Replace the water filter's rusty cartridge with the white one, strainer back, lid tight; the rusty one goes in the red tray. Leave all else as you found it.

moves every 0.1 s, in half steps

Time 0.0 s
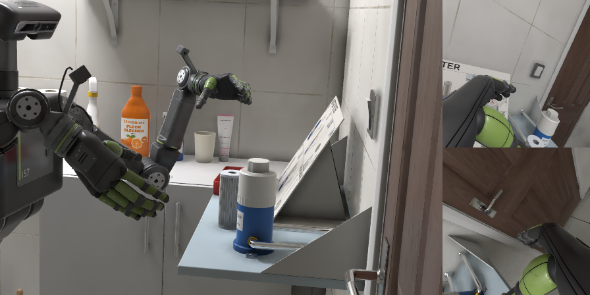C511 R472571532569540560545542421096t515488623i521606624m504606625r487607622l472604602e363579503 L502555675497537407408536517096t515512623i521394624m504394625r487393622l472396602e455617721

R497498501 L497498501
R497492501e500494500 L497492501
R499480502e500482500 L497480501e500482500
R499464502e502468501 L498464503e500466500
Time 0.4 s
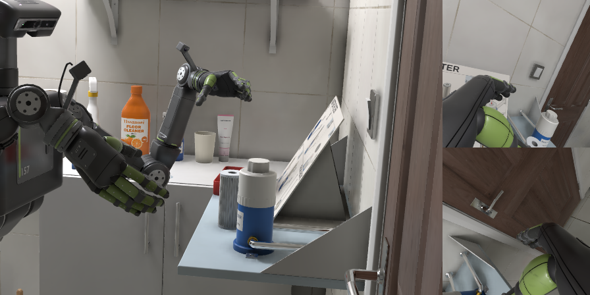C511 R472568532569540561545543421096t515488623i521606624m504606625r487607622l472604602e364577503 L502552675497537407408535517096t515512623i521394624m504394625r487393622l472396602e455616721

R499450502e504460500 L498452503e502454501
R497444501e509460501 L499444502e505448503
R497450501e507462500 L497450501e503454502
R497458501e500462500 L497458501e500462500
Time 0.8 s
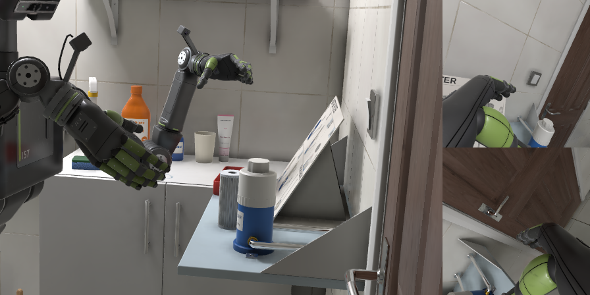C511 R472557532569540560545543421096t515488623i521606624m504606625r487607622l472604602e365569503 L502541675497537407408535517096t515512623i521394624m504394625r487393622l472396602e456605722

R496462502e497460501 L497462501e498464499
R496466502e493458500 L497466501e495468497
R499478502e490462501 L496478502e493478496
hold
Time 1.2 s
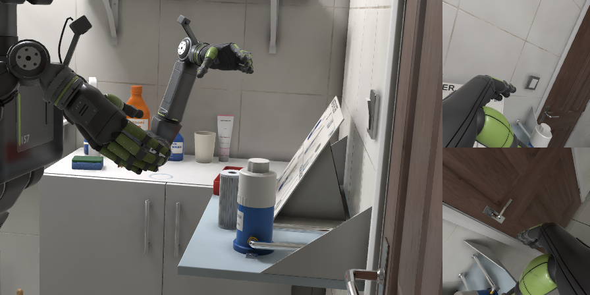C511 R472552532569540560545542421096t515488623i521606624m504606625r487607622l472604602e364560503 L502536675497537407408536517096t515512623i521394624m504394625r487393622l472396602e455598721

R497498501
hold
L497496501
hold
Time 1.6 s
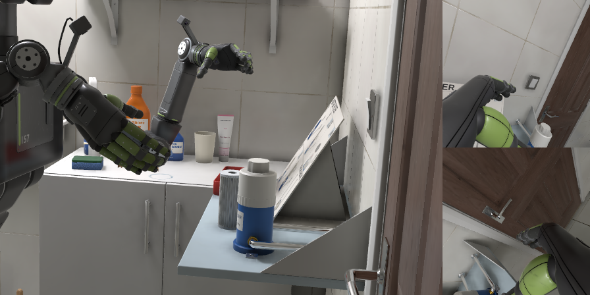C511 R472552532569540560545543421096t515488623i521606624m504606625r487607622l472604602e363559503 L502536675497537407408535517096t515512623i521394624m504394625r487393622l472396602e454598721

B503500503
B513501511
B526502523
B537503534
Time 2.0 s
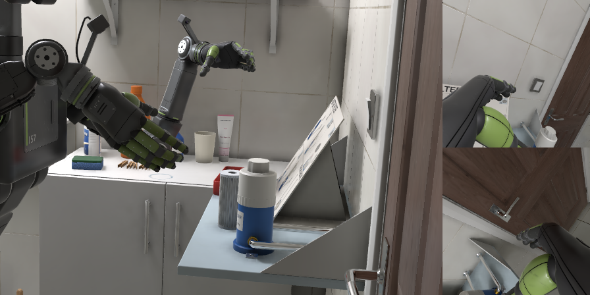C511 R482551536566539564549542423096t515488623i521606624m504606625r487607622l472604602e373560501 L505535680502537407408536513096t515512623i521394624m504394625r487393622l472396602e457598723

B544504540
B547505542
B545504541
B538504535
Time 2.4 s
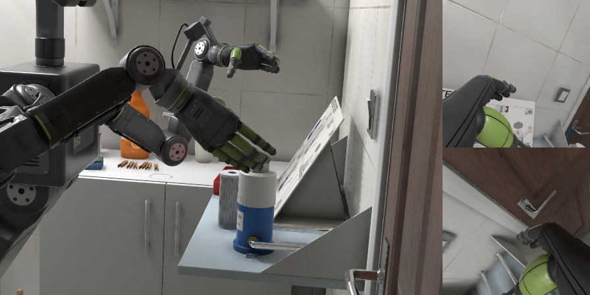C511 R517553547557540572557543430096t515488623i521606624m504606625r487607622l472604602e410560500 L522536693513537408406535501096t515512623i521394624m504394625r487393622l472396602e465598730

B528503526
B515501514
hold
hold
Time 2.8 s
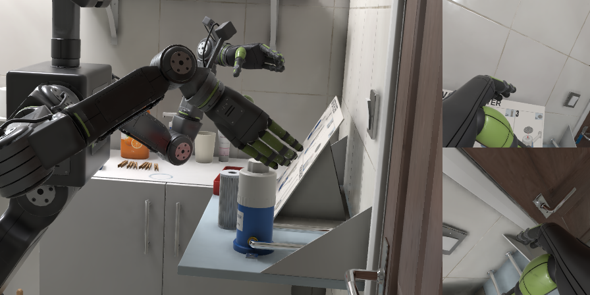C511 R524552552555540573560542432096t515488623i521606624m504606625r487607622l472604602e424559500 L524536698516537408407536498096t515512623i521394624m504394625r487393622l472396602e468598733

hold
hold
hold
hold
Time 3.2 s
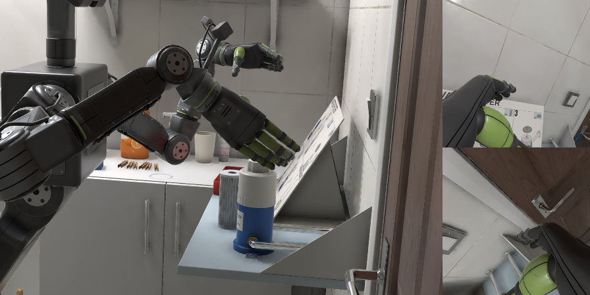C511 R524552552555540574560543432096t515488623i521606624m504606625r487607622l472604602e424560500 L524536698516537409406535498096t515512623i521394624m504394625r487393622l472396602e468598733

hold
hold
hold
hold
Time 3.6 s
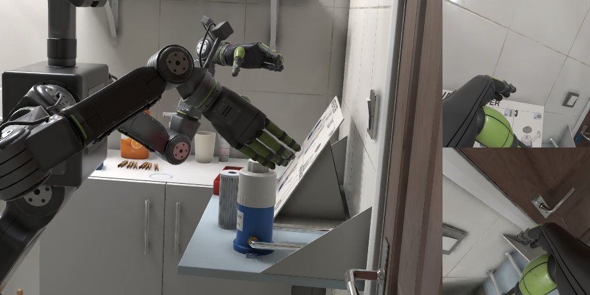C511 R524552552555540574560542432096t515488623i521606624m504606625r487607622l472604602e424559500 L524536698516537408407536498096t515512623i521394624m504394625r487393622l472396602e468598733

R499500509497502505500t500504501i500498501m500499500r500496500l500497502
R499502518492504509500t500518504i500491503m500495501
R499504530486508515500t500508502i500495501m500496500l500498501
R495504539483510520500t500498500i500499500
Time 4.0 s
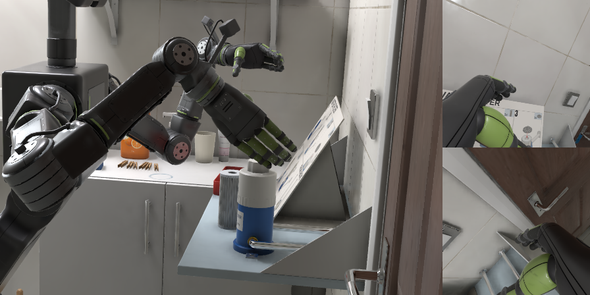C511 R524553556554550568553543427087t515499626i521599626m504602626r488603622l472601604e434563502 L524536698516537409407535498096t515512623i521394624m504394625r487393622l472396602e468598733

R494504545481512524500t500492498i500503499
R495506548478512524500
R496504549477512526500e596474550
R496506549477512526500e581456548
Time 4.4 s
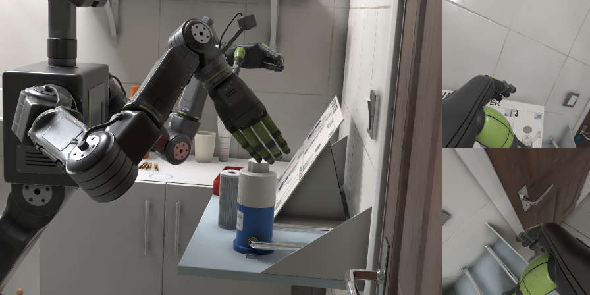C511 R524556565548569554538539416095t515492624i521602625m504602625r488603622l472600605e455561511 L524536698516537408407535498096t515512623i521394624m504394625r487393622l472396602e468598733

R495506548477512526500e563438542 Le499500502
R495506548477512526500e544416536
R496504546478512524500e530396536
R497506545478512524500e524396542
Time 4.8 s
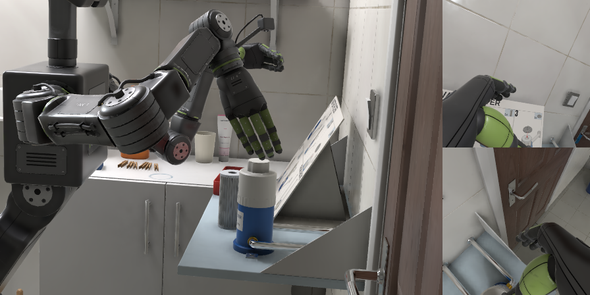C511 R523558575537585537523531408096t515492624i521602625m504602625r488603622l472600605e466544520 L524536698516537408407535498096t515512623i521394624m504394625r487393622l472396602e468598733

R497508545477512526500e526402558
R498508546477512526500e527412567
R498508546478512524500e525420575
R497510545480512525500e523428583
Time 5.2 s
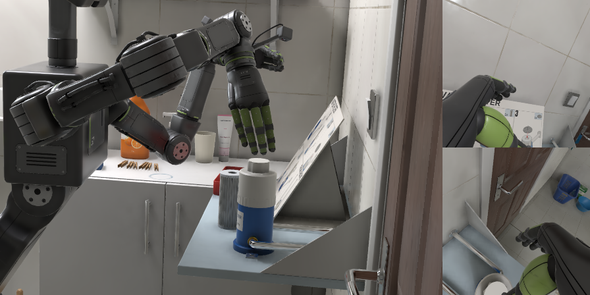C511 R523561585522596519509518402096t515492624i521602625m504602625r488603622l472600605e472524534 L524536698516537408407535498096t515512623i521394624m504394625r487393622l472396602e468598733

R498510543480512525500e521438589
R498508543478512524500e520446596
R498508538481510521500e514458590
R498506531485508517500e508470577
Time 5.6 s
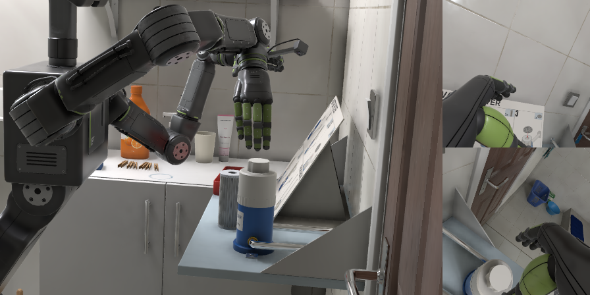C511 R523564593505600504498504400096t515492624i521602625m504602625r488603622l472600605e476512553 L524536698516537408407535498096t515512623i521394624m504394625r487393622l472396602e468598733

R498504520491506511500e505482554
R498500508496504507500e504490533
R497500501
hold
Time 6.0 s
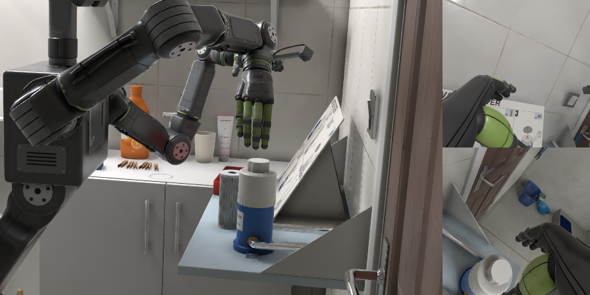C511 R522564595500600500495500400096t515492624i521602625m504602625r488603622l472600605e477509561 L524536698516537408407535498096t515512623i521394624m504394625r487393622l472396602e468598733

hold
hold
hold
hold
R495498497
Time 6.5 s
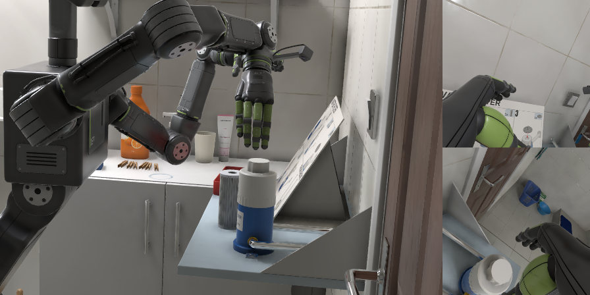C511 R523564595500600500495500400096t515492624i521602625m504602625r488603622l472600605e477509561 L524536698516537408407535498096t515512623i521394624m504394625r487393622l472396602e468598733

hold
R496496495
hold
hold
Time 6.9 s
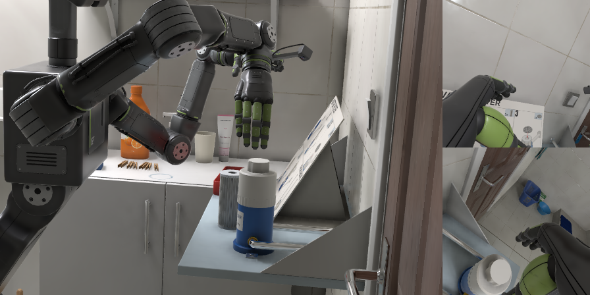C511 R522564595500600501495501400096t515492624i521602625m504602625r488603622l472600605e477509561 L524536698516537408407535498096t515512623i521394624m504394625r487393622l472396602e468598733

hold
R498512499499510502500e501498514
R497526498500520500500e502496524
R497538498500530500500e510508522
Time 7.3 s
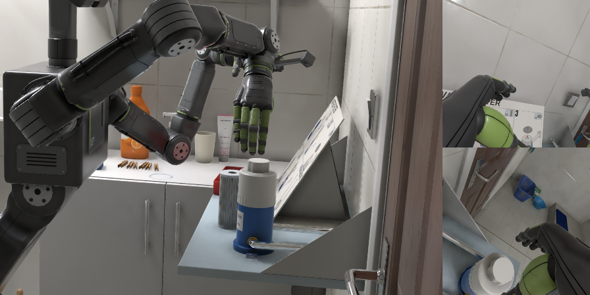C511 R522568595500600500485500401096t515492624i521602625m504602625r488603622l472600605e477508563 L524536698516537408407535498096t515512623i521394624m504394625r487393622l472396602e468598733

R497546498500536500500
R498548499500538500500
R499544497500538500500
R498534496500538500500
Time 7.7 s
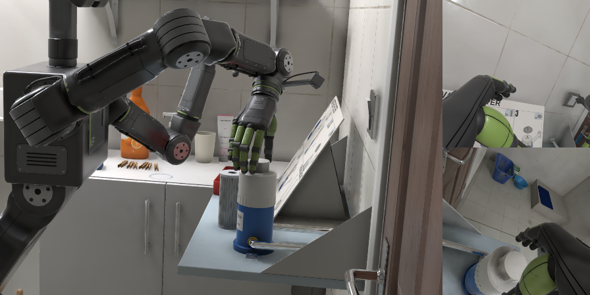C511 R522578595499600500457500410096t515492624i521602625m504602625r488603622l472600605e481514566 L524536698516537408407535498096t515512623i521394624m504394625r487393622l472396602e468598733

R497522498501540498500
R497512498501562498500
R497506498501586498500
R497504498503596499500
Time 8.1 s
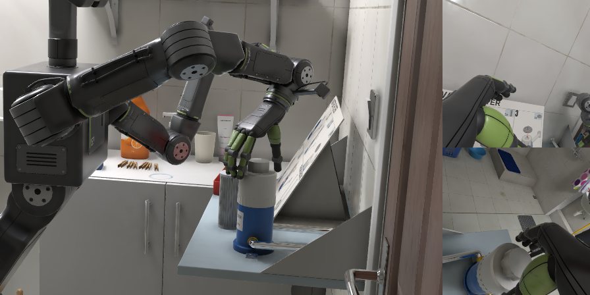C511 R522581596500600500417500444096t515492624i521602625m504602625r487603622l472600605e484519567 L524536698516537408407535498096t515512623i521394624m504394625r487393622l472396602e468598733

R498504496502598501500
R499502495502598501500
R496502495501598498500e496506460
R495502497501598498500
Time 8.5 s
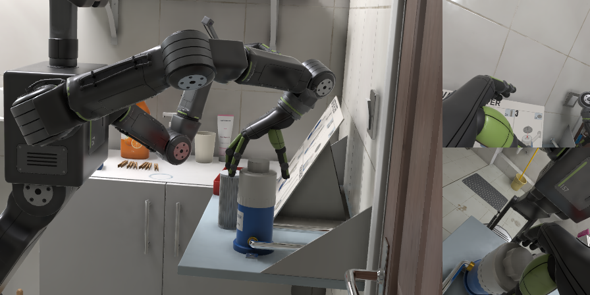C511 R522582595500600500401500515096t515492624i521602625m504602625r487603622l472600605e485522560 L524536698516537408407535498096t515512623i521394624m504394625r487393622l472396602e468598733

R497502498501598498500
R498502496501598498500
R498502496501598498500e466504417
R497502498503598499500
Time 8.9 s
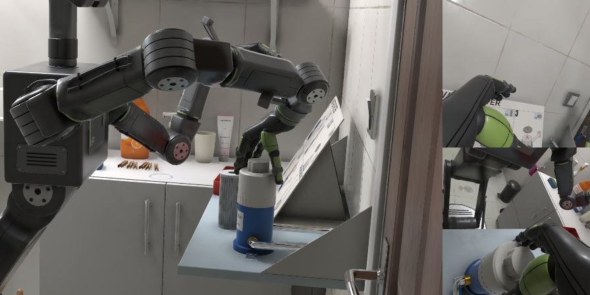C511 R522583595500600499438500578096t515492624i521602625m504602625r487603622l472600605e478522545 L524536698516537408407535498096t515512623i521394624m504394625r487393622l472396602e468598733

R498504496503598499500e450500419
R497502498501598498500e446500423
R497500498501590498500
R497498501501556498500e467494466
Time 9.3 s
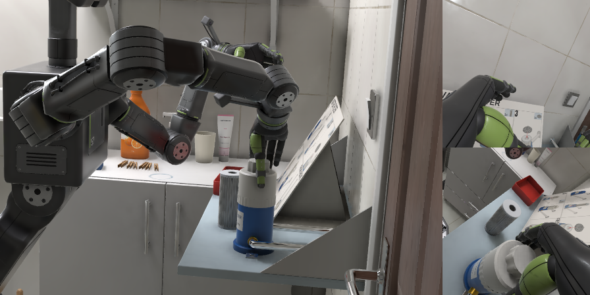C511 R522583595500600500501500600096t515492624i521602625m504602625r487603622l472600605e466520529 L524536698516537408407536498096t515512623i521394624m504394625r487393622l472396602e468598733

R497498501501520498500
hold
hold
Rt500507500i500494500m500494500r500494500l500495503
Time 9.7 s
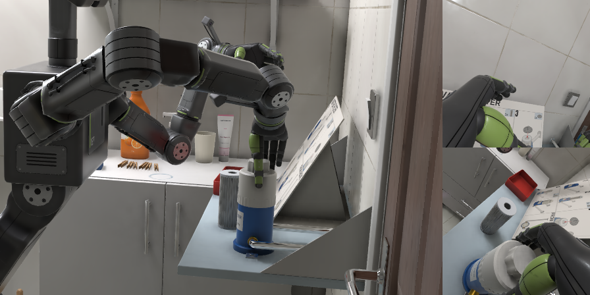C511 R522584595500600500505500600095t515492624i521602625m504602625r487602622l472600605e464520527 L524536698516537408406535498096t515512623i521394624m504394625r487393622l472396602e468598733

Rt500513500i500487500m500488500r500488500l500489504
Rt500513500m500488500r500488500
Rt500512500i500489500m500488500r500488500l500491502
Ri500496501m500499500r500495500l500499501
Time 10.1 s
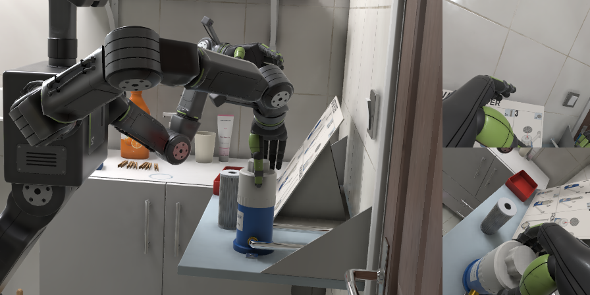C511 R522584595500600500505500600073t515503624i521591625m504590626r488587622l472587609e464520527 L524536698516537408407535498096t515512623i521394624m504394625r487393622l472396602e468598733

Rt501527498i500486500m500495499
Rt503545492i499477499m500490499
Rt504550489i499473498m500487499
R497498501500498500500t504550487i499470497m500484498r500498500l500498500
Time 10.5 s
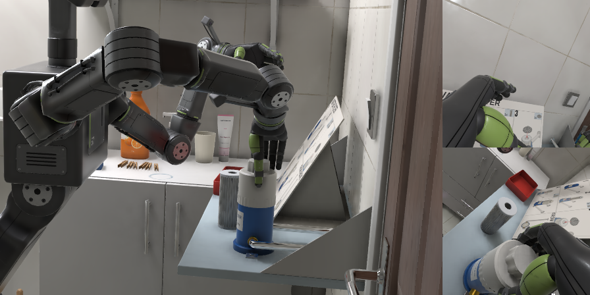C511 R522584595500600500504500600070t515506625i521592625m504591625r488586622l472589609e464520527 L524536698516537408407535498096t515512623i521394624m504394625r487393622l472396602e468598733

R497498501500492500500l500497500
R497498501500484500500i499469497
R497498501500474500500m501484498
R496498502500464500500
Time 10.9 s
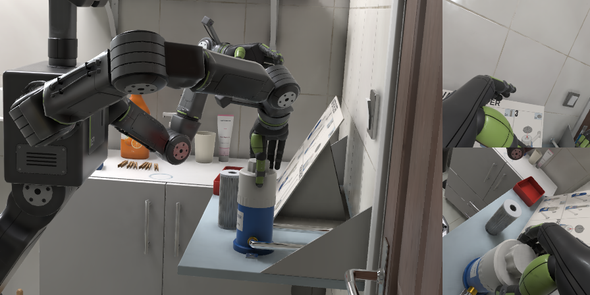C511 R522584595500600500490500600069t520507625i519593625m502591625r488585622l472586609e466522529 L524536698516537408407535498096t515512623i521394624m504394625r487393622l472396602e468598733

R495498501499454502500t497546488i501469497
R495498501499442502500t496545489i502470497m502486498
R493498500499418502500t495543490i502471498
R493498500500398500500t496542490i501472498
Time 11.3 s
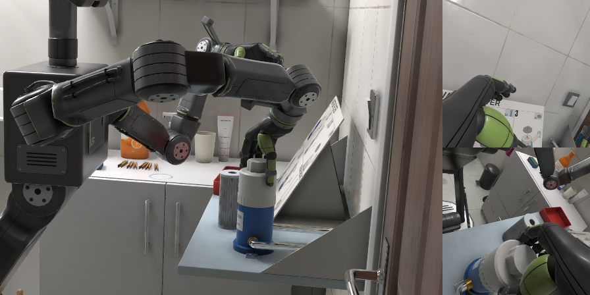C511 R522584595500600500443501582070t513507624i521592625m503591625r487585622l472586609e475526536 L524536698516537408407535498096t515512623i521394624m504394625r487393622l472396602e468598733

R495498501499390502500t500540492i500474499m502486499
R497498501499388502500t503539493i499475499r500495500e549514594
R496498500499388502500t504538493i499476499m501487499
R496496500497388501500t504540493i499475499m500486499r500495500
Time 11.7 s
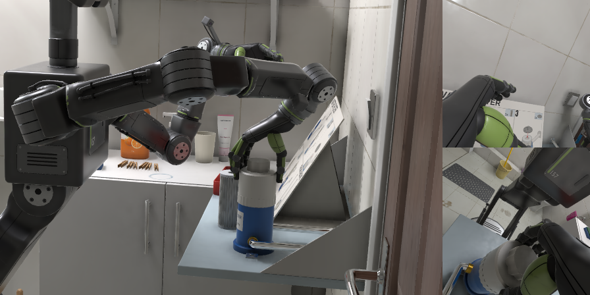C511 R522584595500600501401500513070t513506624i522591625m505591625r487583622l472586609e485529553 L524536698516537408407535498096t515512623i521394624m504394625r487393622l472396602e468598733

R496496500497388501500t504542491i499474498r500499500e509474575
R494496499498388499500t505547488i499472497m500485498r500501500e496452565
R495496497498388499500t504549487i498470497m500484498
R496496495497388501500t505550487r500498500e490470517
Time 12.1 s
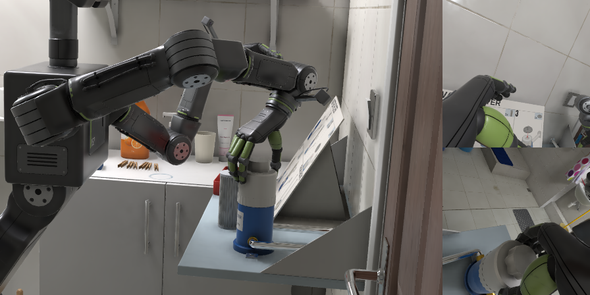C511 R522584596500600501424500435070t514506624i521591625m504591625r487584622l472586609e485522565 L524536698516537408407535498096t515512623i521394624m504394625r487393622l472396602e468598734

R496496495497388501500r501496499
R496496495498388499500t504548488i499471497
R499496495498390499500t504547489i499472498m501485499r500501500e470456480
R499496495498390499500t504545490i499473498m501486499r500502500
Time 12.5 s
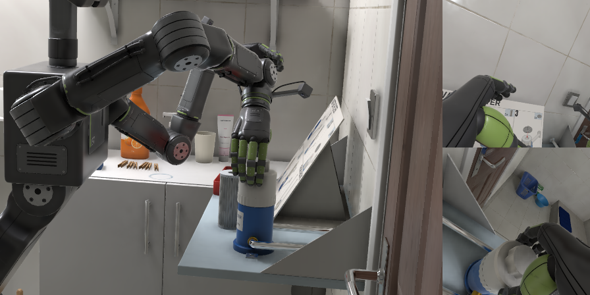C511 R522583596500600501498501400070t514506624i521591625m504591625r487584622l472586609e481515562 L524536698516537408407536498096t515512623i521394624m504394625r487393622l472396602e468598733

R500494496497390501500e468470453
R501494494497390501500t504543491i499474498m501487498r500497500
R501494494498390499500r500495500
R503494495499390497500
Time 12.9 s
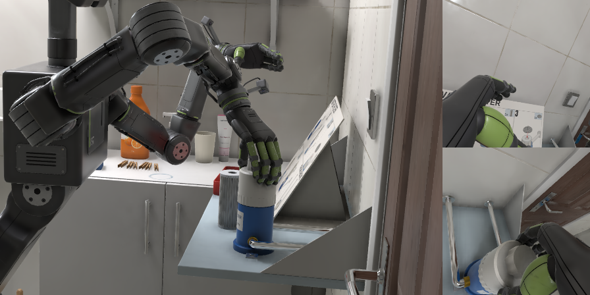C511 R521583595499600500573501432070t515505624i521591625m504590625r487582622l472586609e473511548 L524536698516537408407536498096t515512623i521394624m504394625r487393622l472396602e468598733

R503492495499390497500r500502500
R502492497498390499500
R504492498498396499500
R504492498501402498500t502543491r501497500
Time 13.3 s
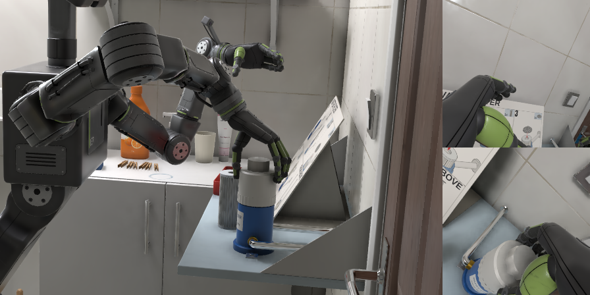C511 R521583595498600499600502506070t516506624i521591625m504590625r487584622l472586609e464519528 L524536698516537408407535498096t515512623i521394624m504394625r487393622l472396602e468598733

R502492497501410498500i499475498r501495500
R501492498501416498500r500497500
R503492499503424499500r500502500e486532473
R501490498504452498500
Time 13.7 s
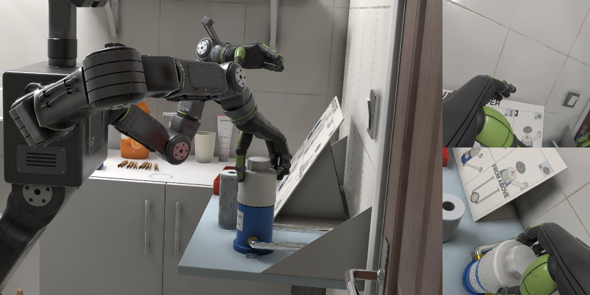C511 R521583595499600499579501561070t516506625i521591625m504590625r488583622l472586609e458528519 L524536698516537408407535498096t515512623i521394624m504394625r487393622l472396602e468598733

R501490498504482498500
Rt501542491r500497500
hold
Rt500535494i499479499m500490499
R500492500501504498500t500514500i500492501m500496500r500500499
